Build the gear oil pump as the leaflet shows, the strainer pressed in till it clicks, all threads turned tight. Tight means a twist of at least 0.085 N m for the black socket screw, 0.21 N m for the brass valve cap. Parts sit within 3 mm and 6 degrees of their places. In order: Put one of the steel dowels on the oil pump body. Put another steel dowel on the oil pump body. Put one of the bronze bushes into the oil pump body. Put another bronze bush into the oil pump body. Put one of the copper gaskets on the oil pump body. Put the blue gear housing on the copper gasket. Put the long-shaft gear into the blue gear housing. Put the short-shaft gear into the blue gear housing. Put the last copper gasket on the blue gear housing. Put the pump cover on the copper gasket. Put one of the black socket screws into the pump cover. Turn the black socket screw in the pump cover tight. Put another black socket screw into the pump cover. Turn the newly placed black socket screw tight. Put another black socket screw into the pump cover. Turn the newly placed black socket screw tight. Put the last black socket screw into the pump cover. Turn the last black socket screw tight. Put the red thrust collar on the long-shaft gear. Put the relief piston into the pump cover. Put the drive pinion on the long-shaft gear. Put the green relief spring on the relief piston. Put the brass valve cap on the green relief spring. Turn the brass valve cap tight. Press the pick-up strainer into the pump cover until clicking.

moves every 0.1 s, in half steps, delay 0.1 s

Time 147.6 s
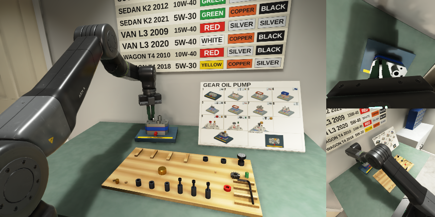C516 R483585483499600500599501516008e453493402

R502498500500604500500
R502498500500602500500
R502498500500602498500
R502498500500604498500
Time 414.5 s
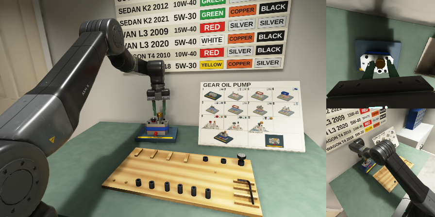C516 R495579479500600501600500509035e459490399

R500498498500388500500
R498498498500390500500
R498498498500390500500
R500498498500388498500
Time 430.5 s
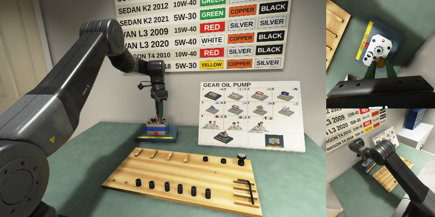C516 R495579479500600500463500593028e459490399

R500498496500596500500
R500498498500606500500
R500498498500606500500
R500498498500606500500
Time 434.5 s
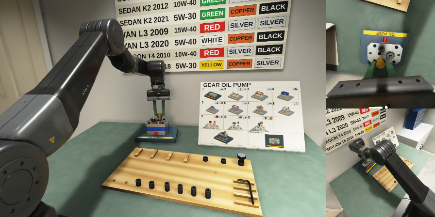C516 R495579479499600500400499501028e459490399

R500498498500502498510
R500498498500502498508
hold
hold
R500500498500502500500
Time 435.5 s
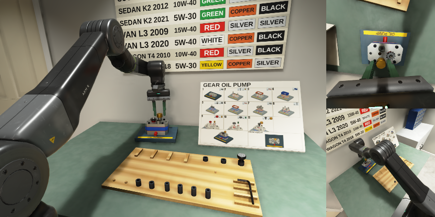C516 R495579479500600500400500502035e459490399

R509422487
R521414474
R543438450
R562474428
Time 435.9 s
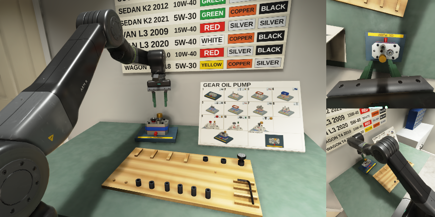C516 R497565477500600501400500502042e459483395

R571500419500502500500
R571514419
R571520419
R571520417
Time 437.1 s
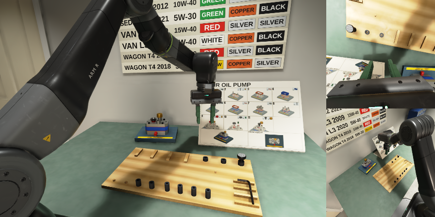C516 R543573426500600500400500504042e483470371

R569520419
R569522421
R564534424
R557550434500502498500
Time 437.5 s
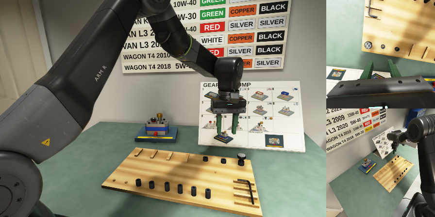C516 R559578409499600500400499504042e493471365

R537562458
R514564479
R501552494
R498534498
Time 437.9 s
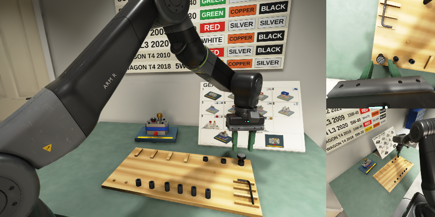C516 R568591399500600500400500505042e501477363

R498516498
hold
hold
hold
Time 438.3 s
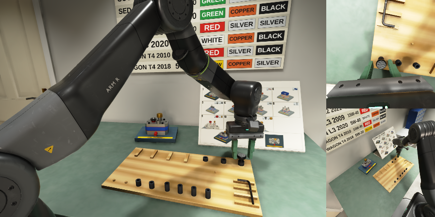C516 R568596399500600500400500505042e503480364

hold
hold
R496496502
hold
R496498500
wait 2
R498498498500500500460
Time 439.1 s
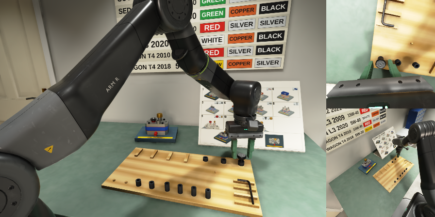C516 R568596399500600500400500505042e503480365

R496498498500500500460
R496498498500500500460
hold
R498498500500500500460
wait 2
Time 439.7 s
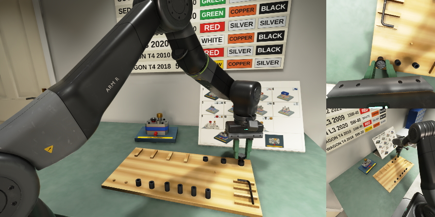C516 R567596399500600500400500505028e503480365

R498498498
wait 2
R498476498
R496450502
R485428510500498500500
R469420525
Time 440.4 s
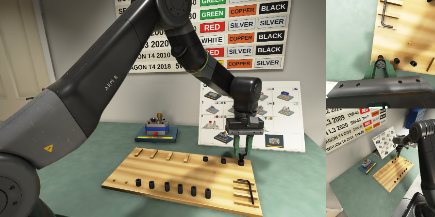C516 R567591399500600500400500505028e501477363

R447436547498498500500
R431460563500496500500
R422474570500496500500
R422476570500496500500
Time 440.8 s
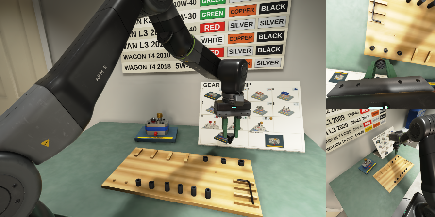C516 R557578408500600500400500503028e492470365

R422478570500496500500
R422480570500496500500
R422480570502494500500
R422480572
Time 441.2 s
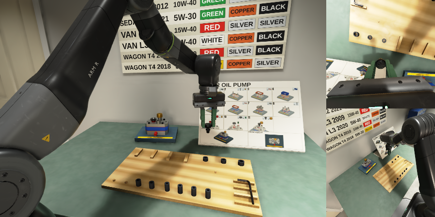C516 R541574424500600499400500500028e482468370

R422478572500496502500
R420478570500496502500
R422480570500496500500
R422480570500496500500
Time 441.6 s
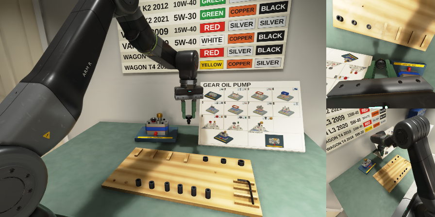C516 R524569440500600499400500497028e472468376

R422480570502494500500
R422480570502494500500
R422480570500496500500
R424488568500496500500
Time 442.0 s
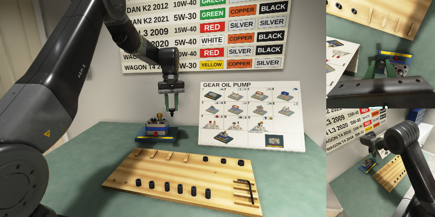C516 R508565456500600500400500493028e464470382

R438516558
R453544541502498500500
R476550522
R491538505
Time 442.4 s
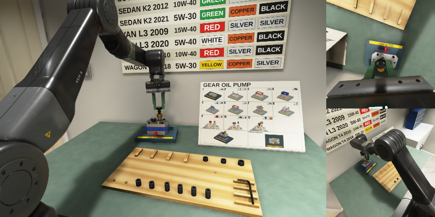C516 R494569469500600499400500491028e457477390

R500520498
hold
hold
hold
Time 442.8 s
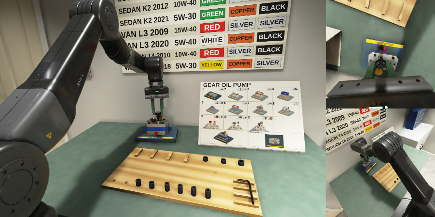C516 R493574470500600500400500491028e457479392

hold
hold
R500500498
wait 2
R500498496
hold
R500498498
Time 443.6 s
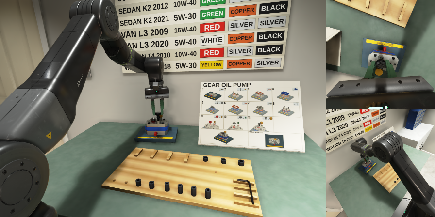C516 R493574469500600500400500491028e457479392

R500504498
R500512498
R500518498
R498516498
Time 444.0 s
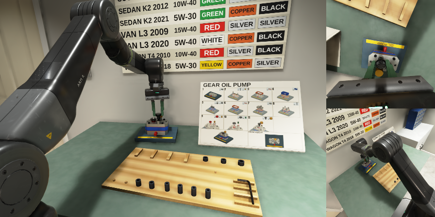C516 R493576469500600500400500491028e457480392

R500512498
hold
hold
R500504496
R500512496
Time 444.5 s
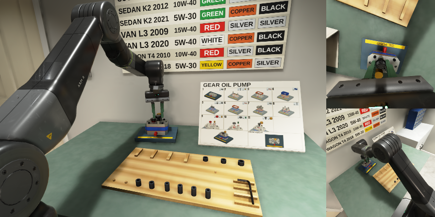C516 R493578469500600500400500491028e458481393

R500518498
R500524498
hold
R502522496498500502500
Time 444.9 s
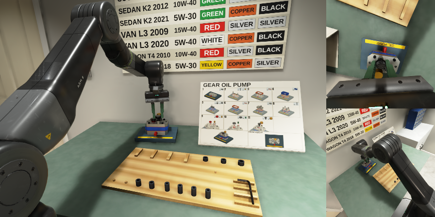C516 R493579469500600501400500490028e458481393

hold
hold
R502514496
R502506496
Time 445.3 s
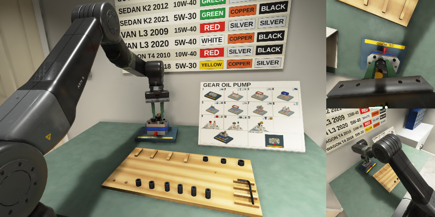C516 R493579469499600500400499490028e458481393

R502498496
R502492496
R502490496
hold
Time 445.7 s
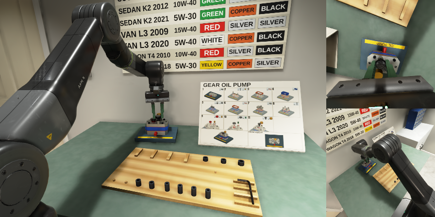C516 R493579469499600500400499490028e458481393

hold
R502490496500500498510
hold
hold
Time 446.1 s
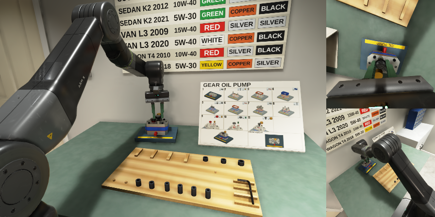C516 R493579469500600500400500490028e458481393

R502490496500500500500
hold
hold
hold
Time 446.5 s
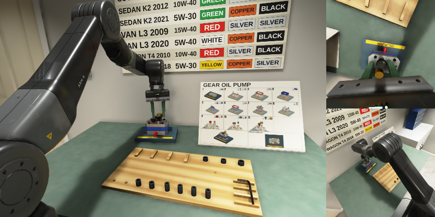C516 R494578469499600500400499490038e458480393

hold
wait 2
R498480498
R498458498
R497432494
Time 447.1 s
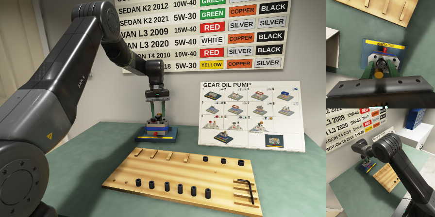C516 R493577469500600500400499490038e458480392

R495420487
R491414471
R485420456
R481428448
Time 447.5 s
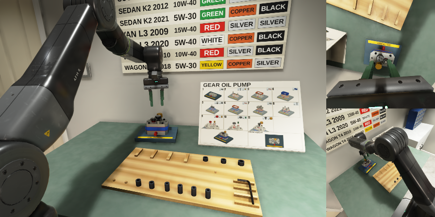C516 R492561466500600500400500490038e456472386

R483438450
R488452461
R491468473
R495484487
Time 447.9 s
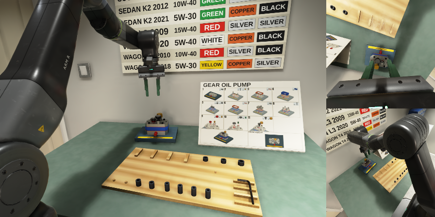C516 R489547457500600500400500490038e453461376

R498494496
hold
hold
hold
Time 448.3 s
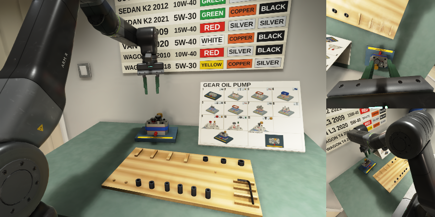C516 R489545455500600500400500490038e452460374

hold
hold
hold
hold
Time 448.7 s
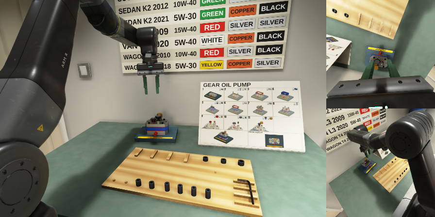C516 R489545455500600500400499490038e453460374

hold
hold
hold
hold
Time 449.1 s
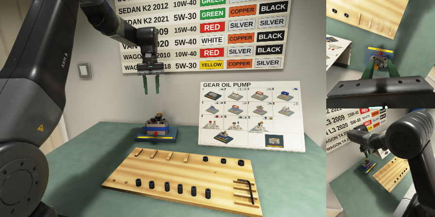C516 R489545455500600500400499490038e453460374

done
